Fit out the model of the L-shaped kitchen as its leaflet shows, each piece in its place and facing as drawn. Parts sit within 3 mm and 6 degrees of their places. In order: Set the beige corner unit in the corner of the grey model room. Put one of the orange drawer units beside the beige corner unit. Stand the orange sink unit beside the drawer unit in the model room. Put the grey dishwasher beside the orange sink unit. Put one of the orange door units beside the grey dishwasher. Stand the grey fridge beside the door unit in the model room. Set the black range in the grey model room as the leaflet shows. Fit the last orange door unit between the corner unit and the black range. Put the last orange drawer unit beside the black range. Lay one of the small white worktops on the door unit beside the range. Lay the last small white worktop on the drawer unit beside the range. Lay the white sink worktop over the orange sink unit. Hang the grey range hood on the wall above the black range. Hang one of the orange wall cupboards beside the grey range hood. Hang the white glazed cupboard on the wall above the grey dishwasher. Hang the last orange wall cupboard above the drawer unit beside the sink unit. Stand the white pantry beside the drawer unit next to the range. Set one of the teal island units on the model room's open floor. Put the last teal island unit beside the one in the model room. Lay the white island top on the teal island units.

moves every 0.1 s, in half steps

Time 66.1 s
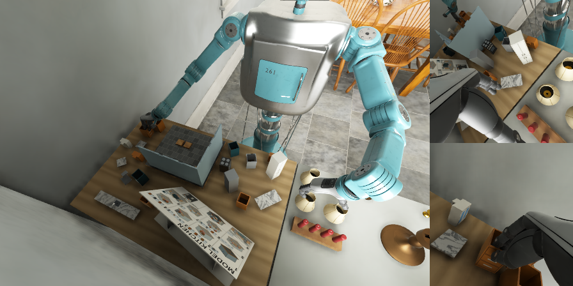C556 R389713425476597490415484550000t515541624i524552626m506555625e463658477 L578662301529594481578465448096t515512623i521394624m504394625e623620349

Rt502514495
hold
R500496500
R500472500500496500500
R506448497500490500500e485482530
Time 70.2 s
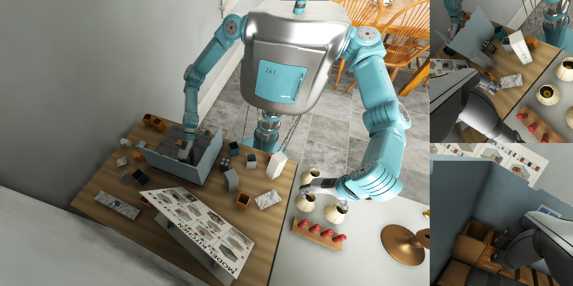C556 R456709361514596476445487418002t514538625i524553626m506556625e462657466 L578662301529594481578465448096t515512623i521394624m504394625e623620349

R496476501t500498500i500504500m500503500
R494462503t501495500i500509500m500505500
R494458503i500507499m500503500
R496472501i500504499
R497488500
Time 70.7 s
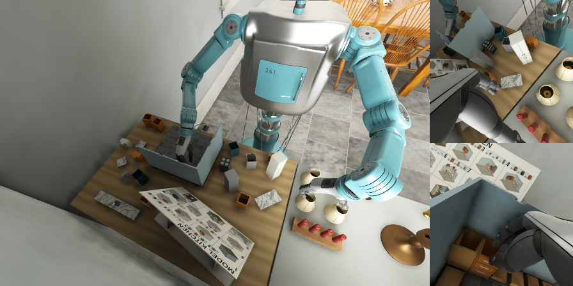C556 R455701361514596476445487418013t515533625i524562626m506561625e460655467 L578662301529594481578465448096t515512623i521394624m504394625e623620349

hold
R501500499i500499500
R499500501t500498500i500501500m500502500
R483490514t500494500i500505500m500505500
R465476533m500505500
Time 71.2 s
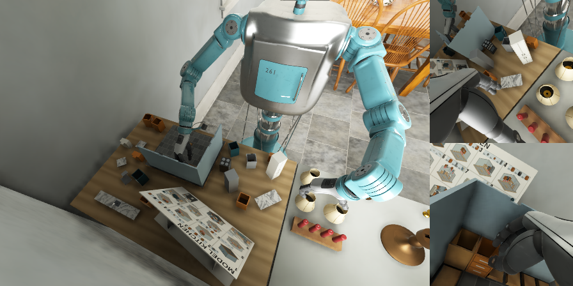C556 R453699363514596475445487418020t515530625i524564625m507564625e459654468 L578662301529594481578465448096t515512623i521394624m504394625e623620349

R455460562
R451446586500500503500e451428584
R455434599
R456428601
R442438589501498501500
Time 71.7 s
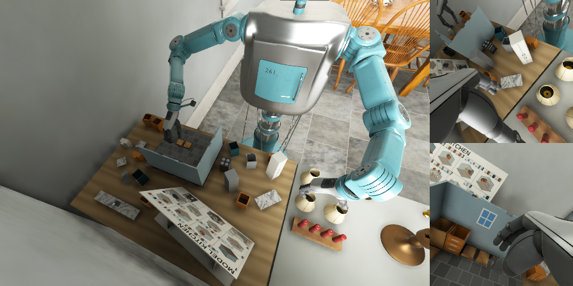C556 R440683387513596475445486418024t515527625i524566625m507566625e447633489 L578662301529594481578465448096t515512623i521394624m504394625e623620349

R424460574
R403500550
R393534531501498501500
R401546540
R415542560
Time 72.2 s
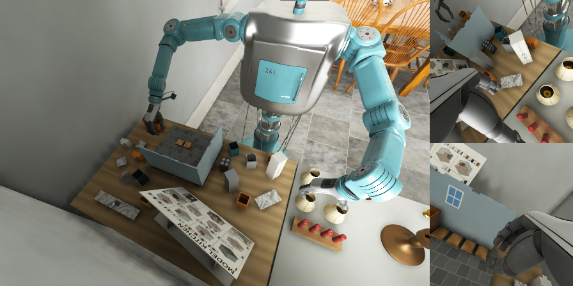C556 R415687401512596476446486417024t515527625i524566625m507566625e444616495 L578662301529594481578465448096t515512623i521394624m504394625e623620349

R424534571500500503500e503484514
R431530572e509504520
R435530577500500503500e516528527
R432534588e524552530
R438538596500498503500
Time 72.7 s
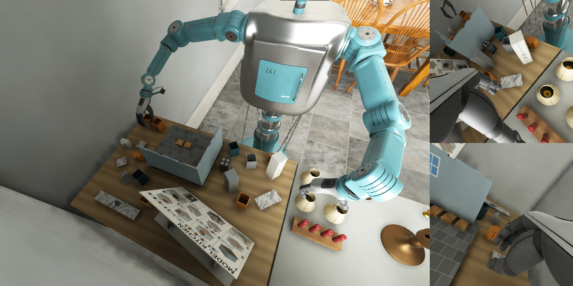C556 R396695422511596476446485417024t515527625i524566625m507566625e447620500 L578662301529594481578465448096t515512623i521394624m504394625e623620349

R472544582
R506546559
R514530531
hold
hold
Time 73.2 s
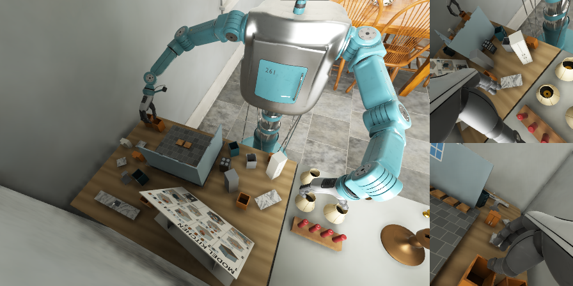C556 R396703433510597476447484417024t515527625i524566625m507566625e452629506 L578662301529594481578465448096t515512623i521394624m504394625e623620349

hold
hold
hold
R501500499
hold
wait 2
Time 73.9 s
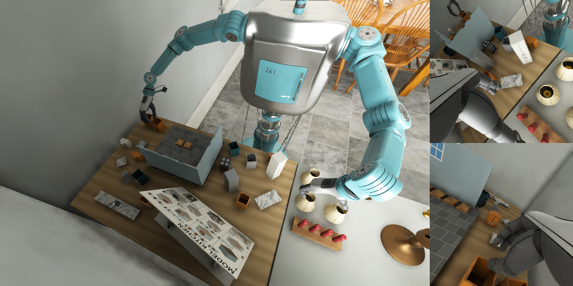C556 R396703433510597476447485417024t515527625i524566625m507566625e452629505 L578662301529594481578465448096t515512623i521394624m504394625e623620349

R501526501t500507500i500495500m500495500
R503550500
R506552497t500507500i499494500m500495500
R504538496t500506500i499494500m500495500
R501520499t500506500i500494500m500495500
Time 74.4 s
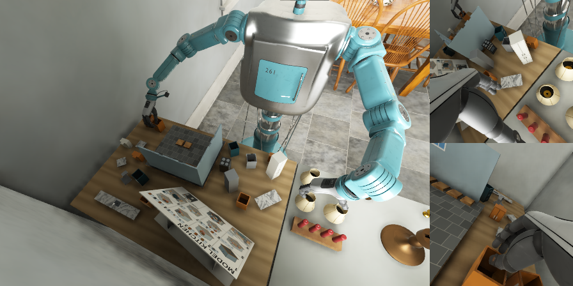C556 R397712432510597476447485417010t515535625i524560626m507560625e455638502 L578662301529594481578465448096t515512623i521394624m504394625e623620349

R500506500t500506500i500494500m500495500
R500500500t500506500i500494500m500495500
Ri500494500m500495500
Rt500502499i500499499m500497500
Rt501507497i499496498m500498498
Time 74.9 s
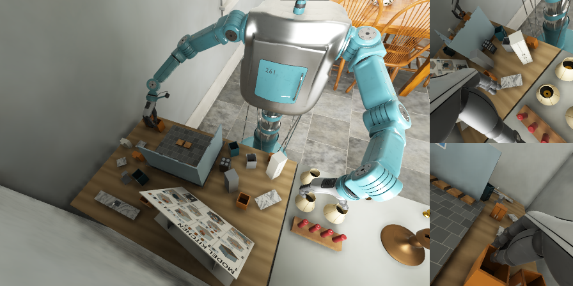C556 R397713432510597476447485417000t515539626i524554627m507555626e455638502 L578662301529594481578465448096t515512623i521394624m504394625e623620349

Rt501513495i498495497m499496497
Rt502516494i498493497m499495497
Rm499494497
hold
hold
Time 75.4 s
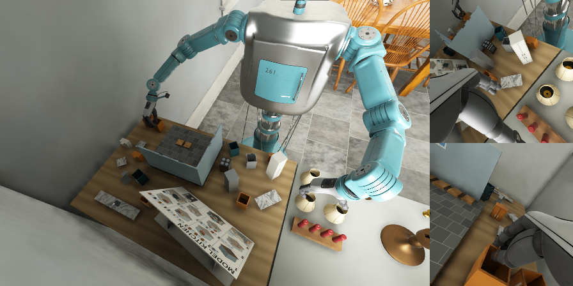C556 R397713432510597476447485417000t515541624i524554626m506555625e455638502 L578662301529594481578465448096t515512623i521394624m504394625e623620349

hold
hold
R499500501
hold
R499500501
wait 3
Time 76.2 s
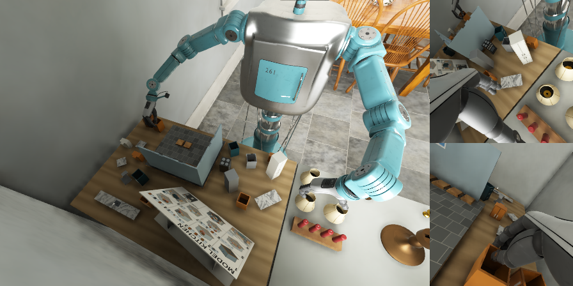C556 R397713433510597476447485417000t515541624i524554626m506555625e455638501 L578662301529594481578465448096t515512623i521394624m504394625e623620349

Re507508501
Re514522500
Re520530500
Re521534496
R500498500e523532494
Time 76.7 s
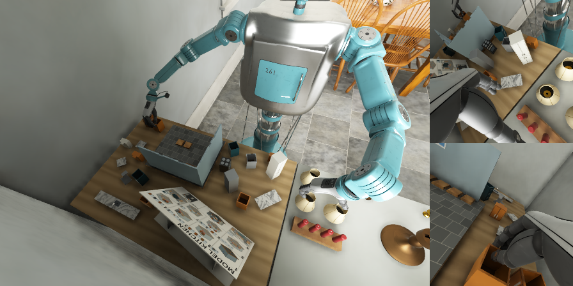C556 R397713433510597476447485417000t515541624i524554626m506555625e458644501 L578662301529594481578465448096t515512623i521394624m504394625e623620349

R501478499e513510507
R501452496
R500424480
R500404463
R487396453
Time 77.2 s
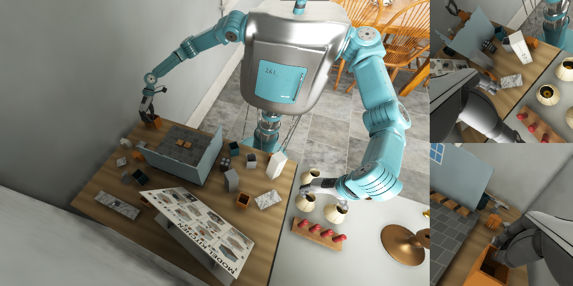C556 R397698429509597476447484417000t515541624i524554625m506555625e457639505 L578662301529594481578465448096t515512623i521394624m504394625e623620349

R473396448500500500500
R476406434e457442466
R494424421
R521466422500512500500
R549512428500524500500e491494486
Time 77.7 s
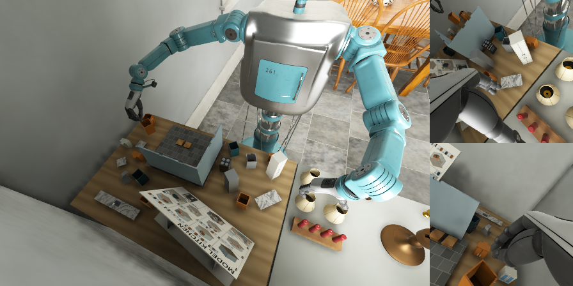C556 R395677411509597476444485418000t515545623i524552625m506553624e447625498 L578662301529594481578465448096t515512623i521394624m504394625e623620349

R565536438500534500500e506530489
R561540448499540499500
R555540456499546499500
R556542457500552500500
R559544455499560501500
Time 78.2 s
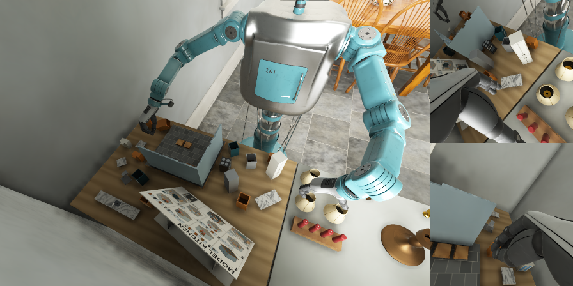C556 R410688397500597475418486445000t515545623i524552625m506552624e453642492 L578662301529594481578465448096t515512623i521394624m504394625e623620349

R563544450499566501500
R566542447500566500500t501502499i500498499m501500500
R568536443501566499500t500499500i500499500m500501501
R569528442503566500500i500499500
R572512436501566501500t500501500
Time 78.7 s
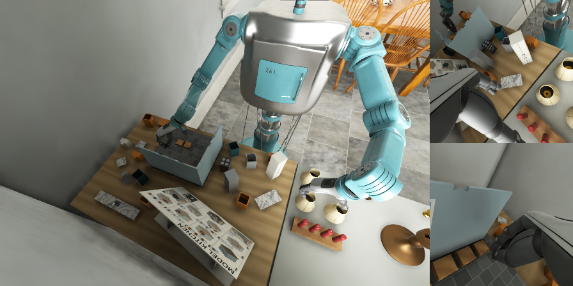C556 R428698382487597479401487501000t515543623i524553625m506554625e473665464 L578662301529594481578465448096t515512623i521394624m504394625e623620349

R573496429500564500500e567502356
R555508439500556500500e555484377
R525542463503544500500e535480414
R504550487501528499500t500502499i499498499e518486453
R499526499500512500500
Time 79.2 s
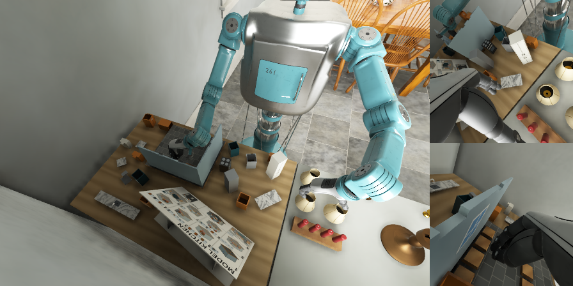C556 R439704370479597488412487545000t515544624i524552625m506554625e485663437 L578662301529594481578465448096t515512623i521394624m504394625e623620349

R499506501
hold
Rt501502500
R500482503500494500500t501497501i500503501m501504501
R497454506499486499500t500482503i501516503m501517502
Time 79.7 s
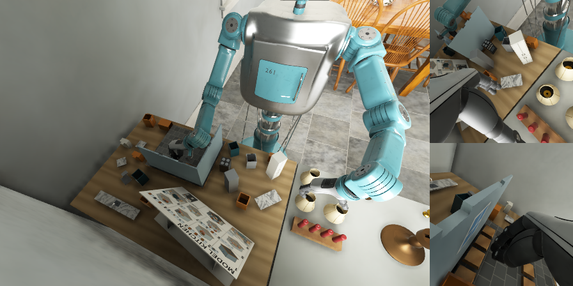C556 R439703370479597487411486544000t515543624i524553625m506554625e485663437 L578662301529594481578465448096t515512623i521394624m504394625e623620349

R480450537497472497500t500466501i501531501m500525501
R458466582496454496500t500466500i501530500m500526500
R442482612493442496500i499522498m500521499e427506681
R438488619493434496500m500512499
R441494616494432494500t500496499i499504499
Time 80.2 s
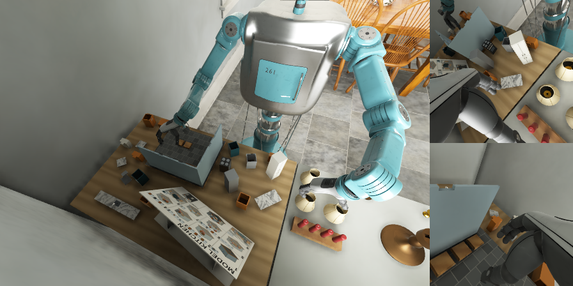C556 R428695391490597476401491504066t515507625i524588626m507587626e470664473 L578662301529594481578465448096t515512623i521394624m504394625e623620349

R444496610496430493500
R445498606497432492500
R449500602497434492500
R454502589496442493500
R462502569497456494500
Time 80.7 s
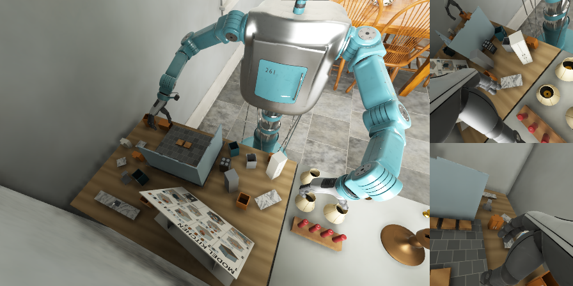C556 R415695419512596474416496446069t515505624i524589625m506589626e458635510 L578662301529594481578465448096t515512623i521394624m504394625e623620349

R468504558500464494500e475422517
R470508555501468496500e489460509
R468512558500468497500e504504504
R465522561501464496500e516550493
R468532561500458494500e513568473
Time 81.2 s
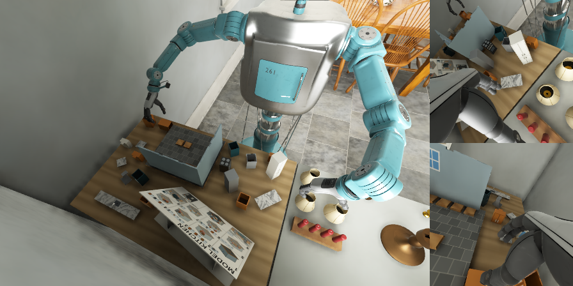C556 R406698435523595480437499422069t515505624i524589625m506589626e456629512 L578662301529594481578465448096t515512623i521394624m504394625e623620349

R478546551500458494500e503562455
R492570525500464497500e496556436
R504578504501472499500
R506548497501484499500
R501514499
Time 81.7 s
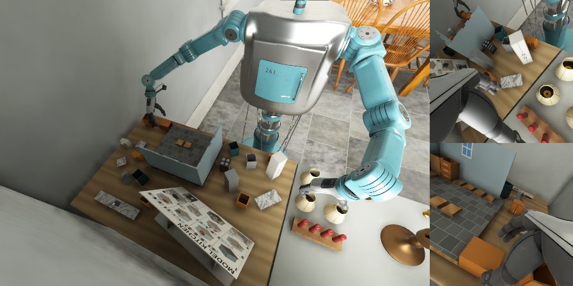C556 R404712441532594487461500408069t515505624i524589625m506589626e456643498 L578662301529594481578465448096t515512623i521394624m504394625e623620349

hold
R499500501501500501500
R500508500t500505500i500496500m500496500
R507530499t500506500i500495500m500495500
R514548497t500506500i500495500m500495500
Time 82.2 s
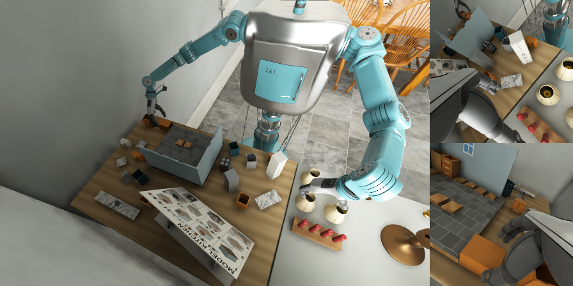C556 R405715441531594488462501408063t515508624i524586625m506586626e456644497 L578662301529594481578465448096t515512623i521394624m504394625e623620349

R513546496t500505500i500495500m500495500
R510534496t500504500i500495500m500495500
R506516497t500504500i500495500m500495500
R501504499t500504500i500495500m500495500
Rt500504500i500495500m500495500
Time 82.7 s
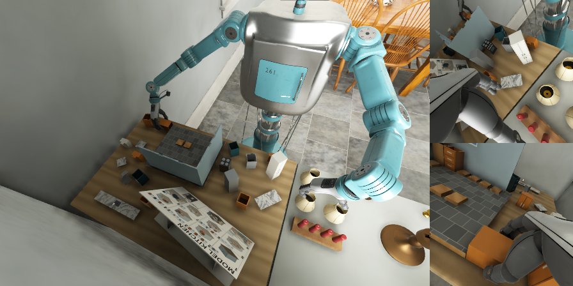C556 R407723440531594488462501408049t515515624i524578625m506579626e458648494 L578662301529594481578465448096t515512623i521394624m504394625e623620349

Rt500504500i500495500m500494500
Rt500499500i500495500m500498500
Rt500504500i500499500m500498499
Rt500510499i500498500m500497499
Rt501515498i500496499m500495498
hold
Rt501514498i499492499m500492498
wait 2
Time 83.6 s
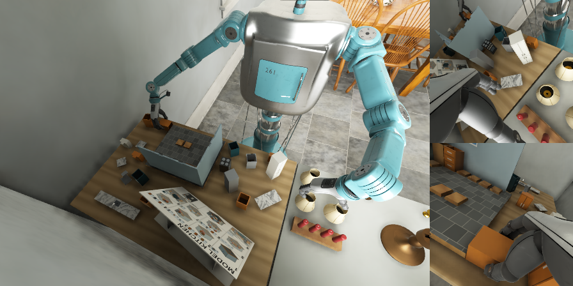C556 R407723440531594488462501408043t515517624i524575626m507575625e458648494 L578662301529594481578465448096t515512623i521394624m504394625e623620349

R499480499503506508500
R499460493507510518500
R500464489514514525500
R501478484517518531500
R501486482517520534500
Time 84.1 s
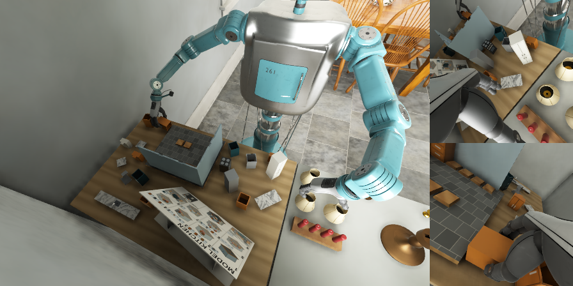C556 R406716439513599495452502412043t515517624i524575626m507575625e458640506 L578662301529594481578465448096t515512623i521394624m504394625e623620349

R504488479516518530500
R506492480516516527500
R501494482517516528500
R497494483523520531500
R496494479530526538500
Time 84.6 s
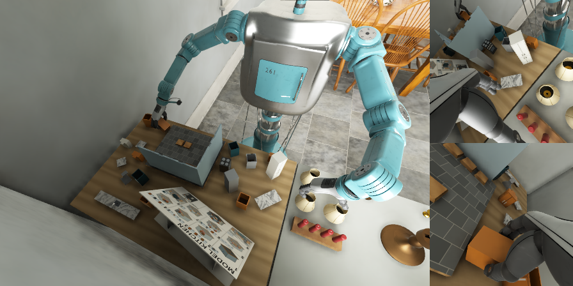C556 R406714434486598513439502421043t515517624i524575626m507575625e460642507 L578662301529594481578465448096t515512623i521394624m504394625e623620349

R499494473538530544500
R501492470543532545500
R507492470545532542500
R513494473550532538500
R515494476552530535500
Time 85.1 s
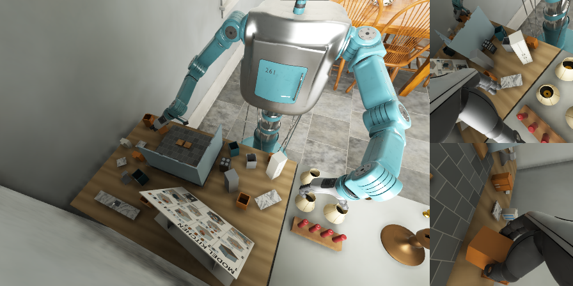C556 R406712429463575555418501443043t515517624i524575626m507575625e467660484 L578662301529594481578465448096t515512623i521394624m504394625e623620349

R521496479552530532500
R532496482551528528500
R551490483544524521500
R565490486531518514500
R575498490516508507500
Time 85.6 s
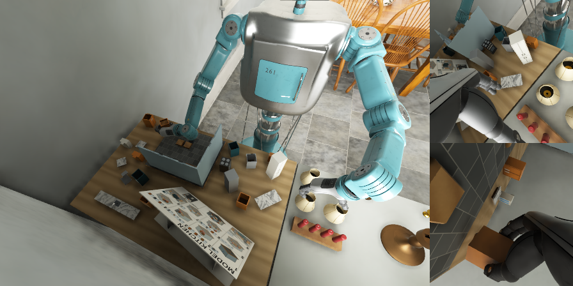C556 R417708425466537587407500464043t515517624i524575626m507575625e474665458 L578662301529594481578465448096t515512623i521394624m504394625e623620349

R565504494
R535504498
R511504500
hold
hold
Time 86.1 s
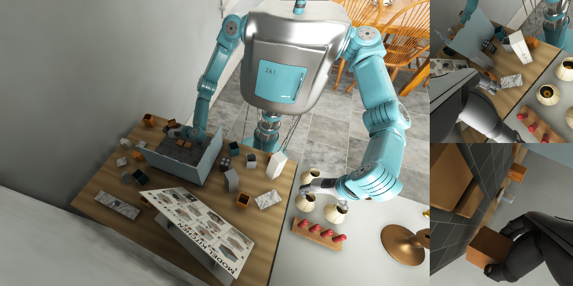C556 R426709424467535588407500464043t515517624i524575626m507575625e478668458 L578662301529594481578465448096t515512623i521394624m504394625e623620349

R499510501501502499500
R499518499
R499520499
R500518500
R500514500
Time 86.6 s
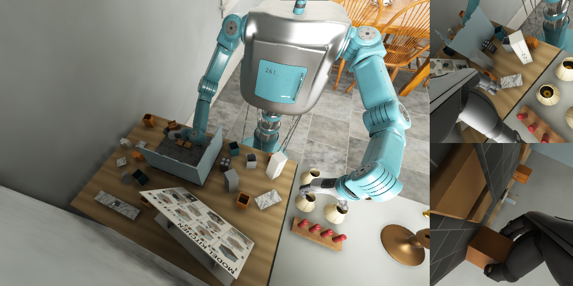C556 R426713424468534588406501465043t515517624i524575626m507575625e479668456 L578662301529594481578465448096t515512623i521394624m504394625e623620349

R499508499
R499504499
hold
Rt502514498m499494499
hold
Rt501511498i500495499m500495499
Rt500504500i500498500m500498500
R501500499t500499500i500501500m501500500
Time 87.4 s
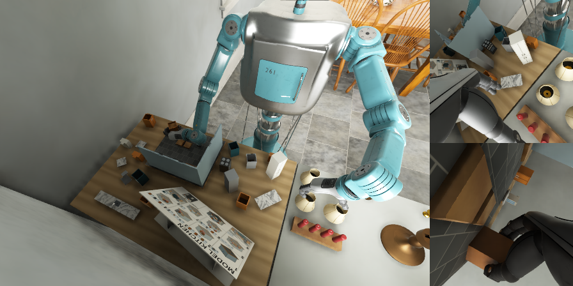C556 R426714424467535588406501465045t515516624i524575626m506575626e480668455 L578662301529594481578465448096t515512623i521394624m504394625e623620349

Rt500499500i500501500m500501500
R503498494t500499500i500502500m500502500
R508484477499498501500t500498500i500503500m500503500
R514464463497494500500t500495500i500506500m500506500
R514436469490486496500
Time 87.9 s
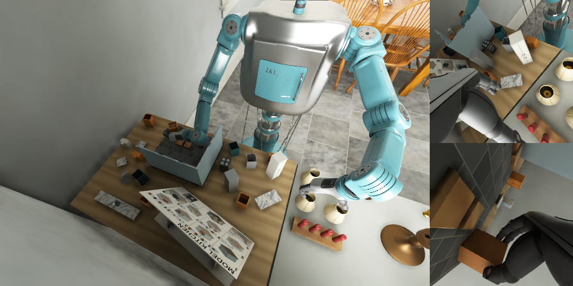C556 R428709418465536586408500462054t515512625i524580626m506580626e480667453 L578662301529594481578465448096t515512623i521394624m504394625e623620349

R510410482483478494500t500498500e486506557
R506390494479470493500e480502574
R506376500476464493500
R504368504473458487500
R501364507472454483500
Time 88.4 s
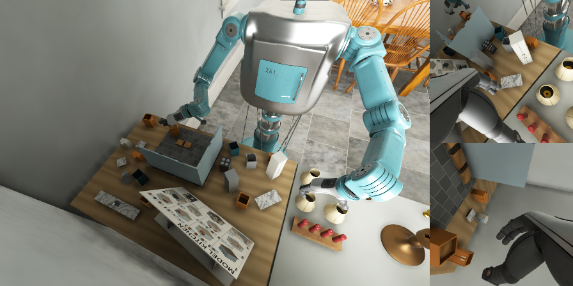C556 R429678416445558560424497435057t515511625i524582626m506582626e473666472 L578662301529594481578465448096t515512623i521394624m504394625e623620349

R494360509472452480500
R487360507473450476500
R467372504476448473500
R435396500477448472500
R435430517479448468500
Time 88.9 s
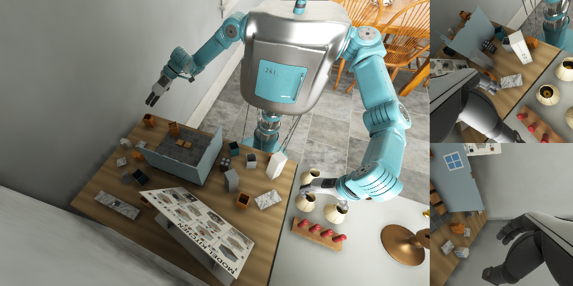C556 R419647416444581516461492408057t515511625i524582626m506582626e461655484 L578662301529594481578465448096t515512623i521394624m504394625e623620349

R472470554482448465500
R510512578484448465500e548528554
R526562571487448465500e568544542
R526604548493450465500e565540531
R514628525497452463500e542524517
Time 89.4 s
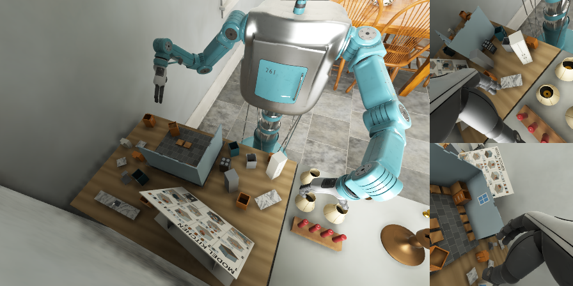C556 R423661430474595486504486401057t515511625i524582626m506582626e473661496 L578662301529594481578465448096t515512623i521394624m504394625e623620349

R503634511501454465500e514510503
R497634503504456467500e491500489
R496628499504462473500
R496616499504470479500
R497590500504480487500
